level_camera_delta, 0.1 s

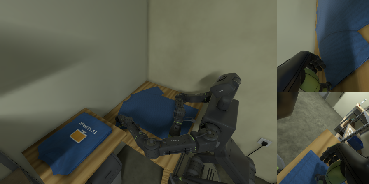R 263 916 589, 0 100 0, -40 0 -91, 38, tips 15 21 124, 21 73 125, 4 73 125, -12 74 122, -27 76 109. L -191 921 756, -57 82 5, 1 6 -100, 38, tips 15 -21 124, 21 -73 125, 4 -73 125, -12 -74 122, -28 -76 109. Base. Camera 1745, -1 60 80, 100 2 0

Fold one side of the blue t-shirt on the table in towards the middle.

R500510500500500500499t500500500i500500500m500500500r500501500l500501500 L500508501500500500499t500500500i500500500m500500500r500500500l500499501
